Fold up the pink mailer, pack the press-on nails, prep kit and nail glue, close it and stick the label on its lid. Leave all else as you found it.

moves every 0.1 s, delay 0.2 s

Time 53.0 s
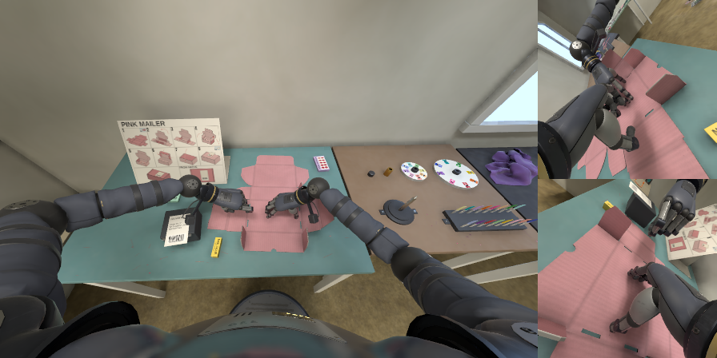C553 R515671332498600501400498506096t515490622i521606624m504606625r488607621l473603603e588617271 L473658332521597514403520512029t516483607i516422607m506456574r490460566l478461560e385582283 E502552

Rm500494503 L488522547500496500500
L488522548500495501500
L491518537501496501500
L495509518
hold
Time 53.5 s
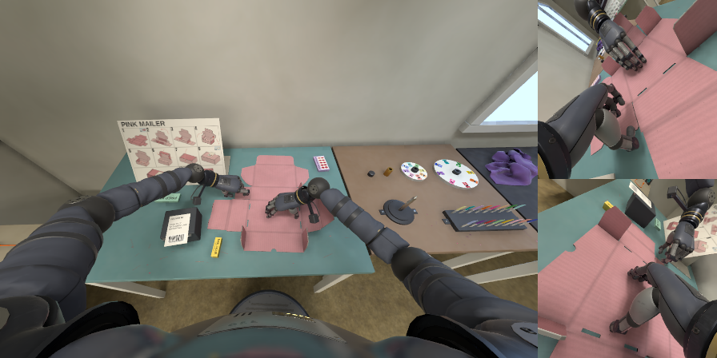C553 R515671332497600501400497506096t516490622i521606624m504607626r488607621l473603603e588617271 L466670357520597516402519504029t516483607i516422607m506456574r490460566l478461560e400591291 E502552

hold
hold
hold
Rm499494501
hold
hold
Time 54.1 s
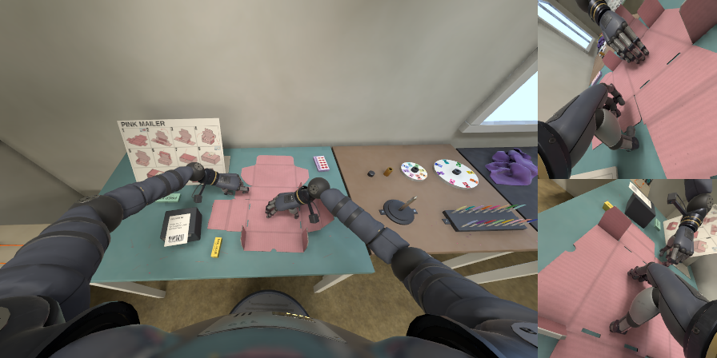C553 R515671332497600501400497506096t516490622i521606624m504607626r488607621l473603603e588617271 L465671359519597517402519503029t516483607i516422607m506456574r490460566l478461560e403593293 E502552

hold
hold
hold
hold
Rm500494502
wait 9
Rm500494503
hold
hold
hold
hold
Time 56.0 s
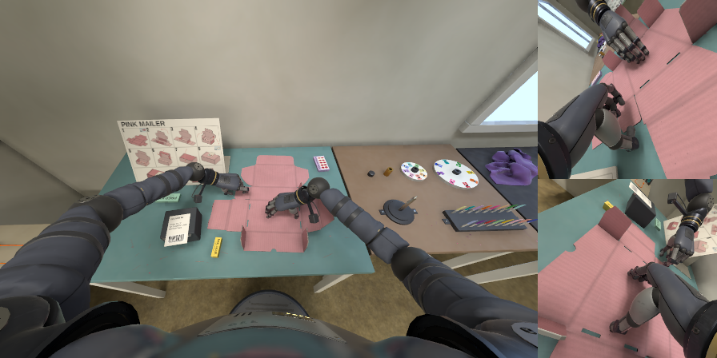C553 R515671332497600501400497506096t515490622i521606624m504607626r488607621l473603603e588617271 L465671359519597517402519503029t516483607i516422607m506456574r490460566l478461560e403593293 E502552

hold
hold
Rm500494502
Rm500494501
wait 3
Rm499494502
hold
Rt501502501
hold
hold
Rm500494502
hold
hold
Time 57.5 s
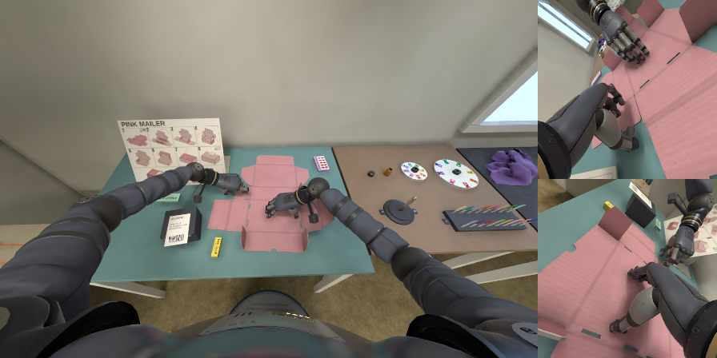C553 R515671332497600501400497506096t515490623i521606624m504606625r488607621l473603603e588617271 L465671359519597517402519503029t516483607i516422607m506456574r490460566l478461560e403593293 E502552

hold
L502507501499499500500
L504512501
L508510501
L509504501
L506498501
L504493500
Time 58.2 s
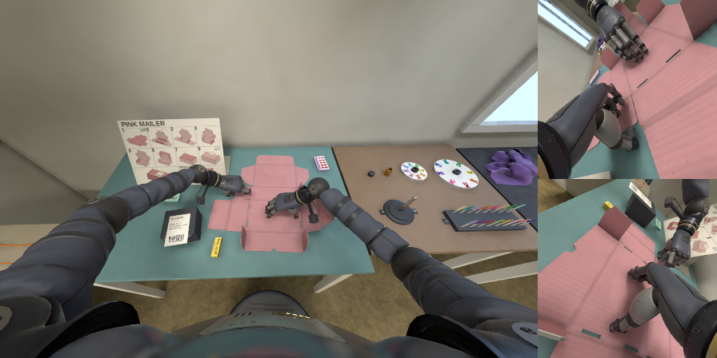C553 R515671332497600501400497506096t515490623i521606624m504606625r488607621l473603603e588617271 L468674359519597517402519502029t516483607i516422607m506456574r490460566l478461560e406595293 E502552

L504488501e493491502
Rm500495502 L505485501t500499499e493489503
L509483501e494490503
L513482500e496490503
L518482500t500498498e499490505
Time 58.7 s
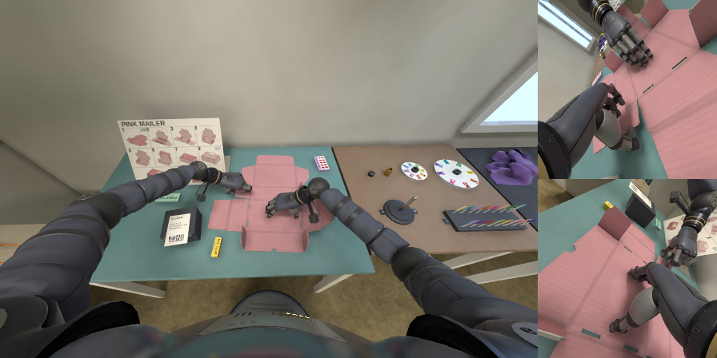C553 R515671332497600501400497506096t515490623i521606624m504606625r488607621l473603603e588617271 L470667360519597517402519502030t516485607i516422607m506456574r490460566l478461560e403590294 E502552

Rt501502500 L523483500
L528487499t500497498
L532492499t500498499
L533500499
Rm500495502 L530507500
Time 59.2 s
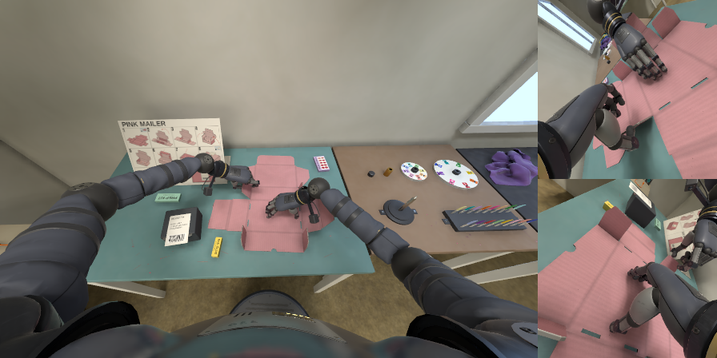C552 R515671332497600501400497506096t515490622i521606624m504606625r488607621l473603603e588617271 L479658360519597517402519502027t516482606i516422607m506456574r490460566l478461560e403586297 E502552

L525513500t500503501e517506507
L520518500e517508505
Rm501495502 L517520501t501505501
L515518501
L511518500t501502500
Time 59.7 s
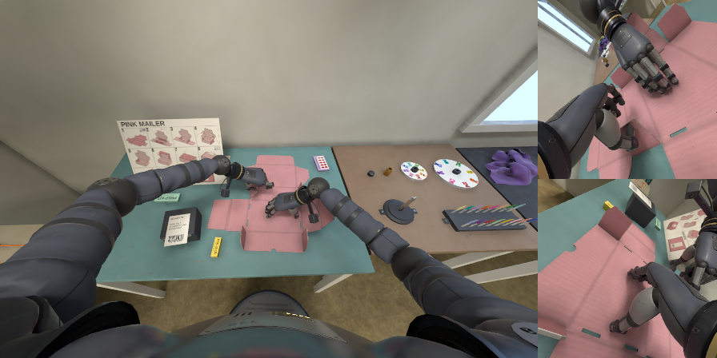C553 R515671332497600501400497506096t516490622i521606624m504606625r488607621l473603603e588617271 L493662359519597516402518502028t515483606i516422607m506456574r490460566l478461560e411587301 E502552

L508517500
L505515501
L502513501t500501500
hold
L499501501
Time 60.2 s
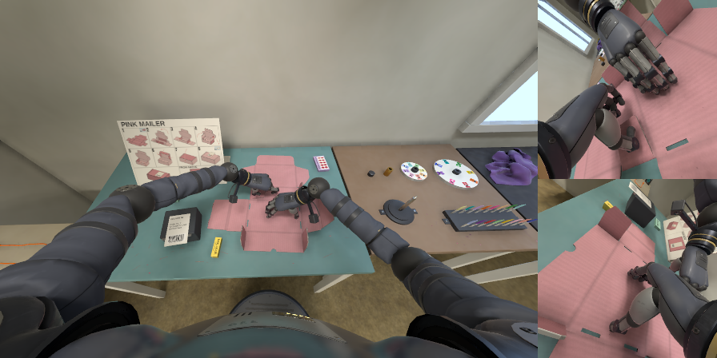C553 R515671332497600501400497506096t516490622i521606624m504607625r488607621l473603603e588617271 L498671358519597516402519502030t516484607i516422607m506456574r490460566l478461560e419594301 E502552

Rm500495501 L493487502
L487474503e479481503
L478471503t500500499e473479500
L472476502t500499499e473484495
Rt500502500m499495502 L469486502e476490492
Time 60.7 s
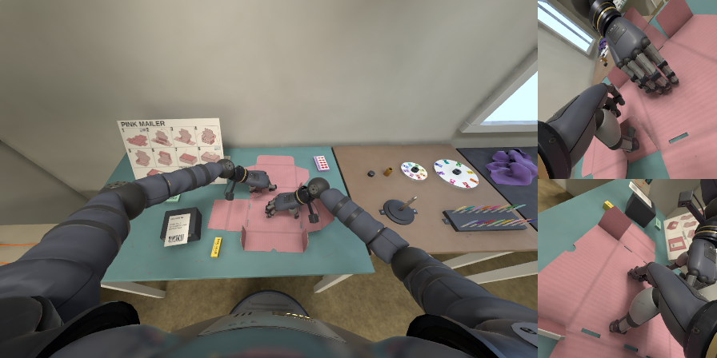C553 R515671332498600501400498506096t516490622i521606624m504606625r488607621l473603603e588617271 L494664359519597517402519502030t516485607i516422607m506456574r490460566l478461560e415591301 E502552

L469492501e479494491
L475487494e477490491
L480483487498501500500
L474496485494501500500
L466515485489502500500
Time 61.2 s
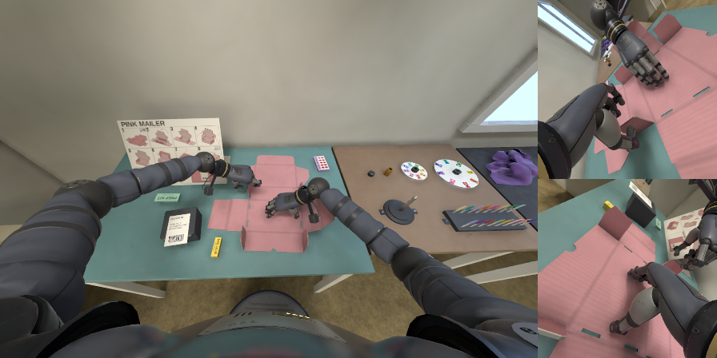C553 R515671332498600501400498506096t516490622i521606624m504607625r488607621l473603603e588617271 L479654357519597517402519503029t516483607i516422607m506456574r490460566l478461560e401584297 E502552

L462524488488502500500
L461524489489502500500e497506494
Rm500494503 L461523487490502501500
L461522485492502501500
L461521483494501500500
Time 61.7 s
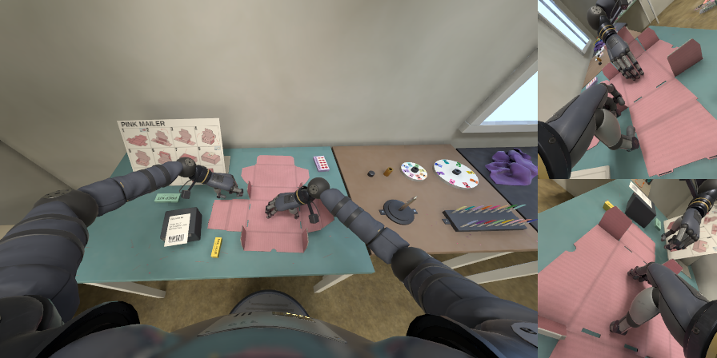C553 R515671332498600501400498506096t516490622i521606624m504607625r488607621l473603603e588617271 L459662348519598498402519502029t516483607i516422607m506456574r490460566l478461560e395585291 E502552

L464519484495501500500
L478512491
L493504498
hold
hold
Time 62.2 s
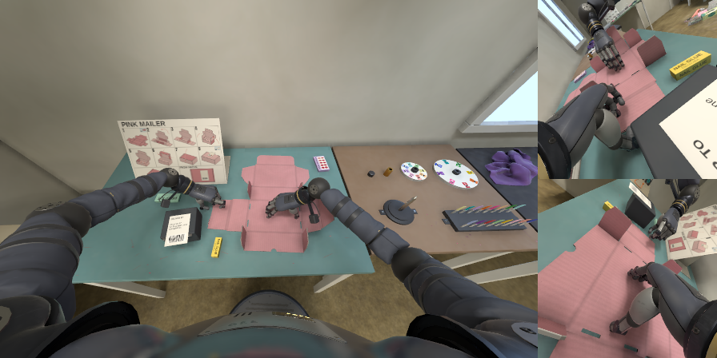C553 R515671332497600501400497506096t516490622i521606624m504606626r488607621l473603603e588617271 L443671340519598489402520502029t516483607i516422607m506456574r490460566l478461560e392588286 E502552

Rm500495501 L501501502
L501501502499500500500
hold
hold
L500501501
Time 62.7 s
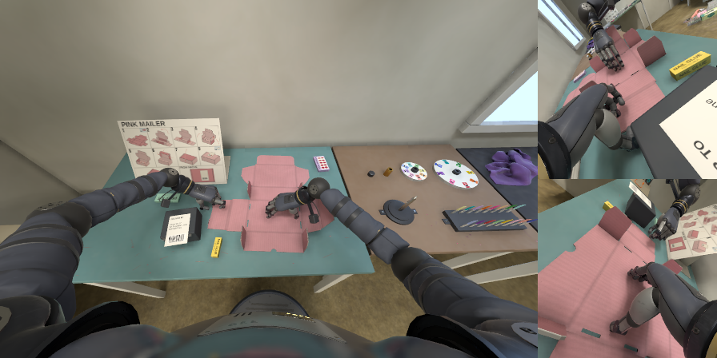C553 R515671332497600501400497506096t516490622i521606624m504606625r488607621l473603603e588617271 L443671340519598489402519502029t516483607i516422607m506456574r490460566l478461560e392588286 E502552

hold
hold
hold
hold
hold
hold
hold
hold
hold
hold
hold
hold
hold
Rm501495502
hold
hold
Rm500495502
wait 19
L503507502
L505512502500501500500
L508510501
L509504501
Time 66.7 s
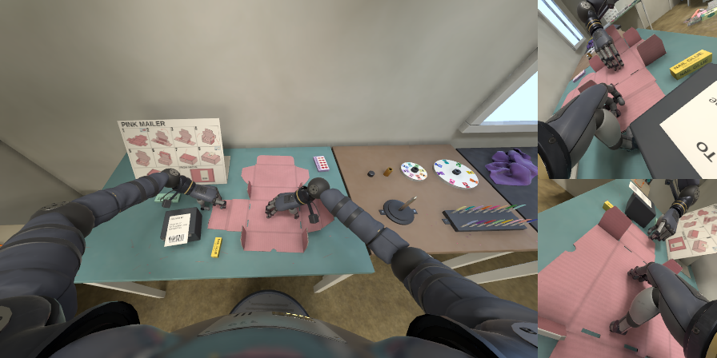C553 R515671332497600501400497506096t516490622i521606624m504606625r488607621l473603603e588617271 L444673340519598489402519503029t516483607i516422607m506456574r490460566l478461560e392589286 E502552

L506498501
L504493500499500500500t499500500e496493502
L505487501
L507484501
L509482501t500497499
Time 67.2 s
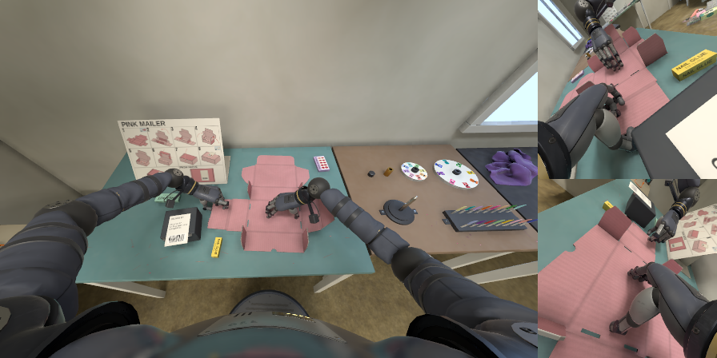C553 R515671332497600501400497506096t516490622i521606624m504606625r488607621l473603603e588617271 L446672340518598488402519503030t516485607i516422607m506456574r490460566l478461560e394589287 E502552

Rt499502501m499495503 L512481500
L516483500
Rm499496502 L516486500t499496498
L505494500
L490505501t499496498
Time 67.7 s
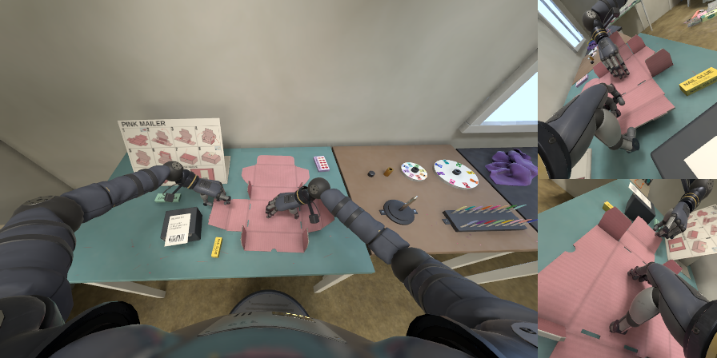C552 R515671332497600501400497506096t515490622i521606624m503605626r488607621l473603603e588617271 L451661340518598489402518503030t516485607i516422607m506456574r490460566l478461560e390583287 E502552

Rt500502500m500497501 L478517502t500499499
L476525502t500501500e505509500
L488527502t500502501e510511503
Rm500496502 L502524501e512512504
L515514501e510508504
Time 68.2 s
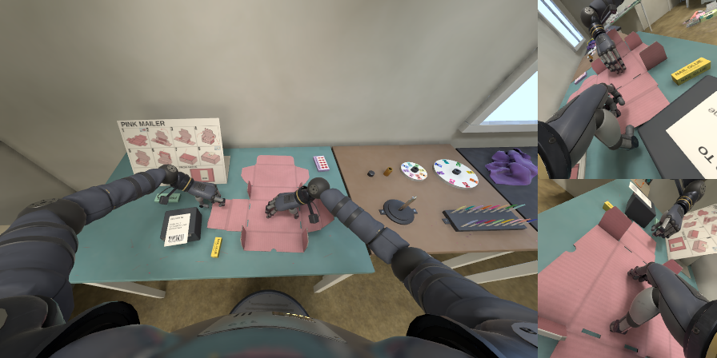C553 R515671332497600501400497506096t515490622i521606624m504606625r488607621l473603603e588617271 L443668340519598488402519503027t516482606i516422607m506456574r490460566l478461560e390586286 E502552

Rm500496502 L522501501e504501503
L522481500e494490501
L523465500t500498499e489483501
Rt500501500m500502501 L523464500t500497499e490482501
Rm500503501 L523472500
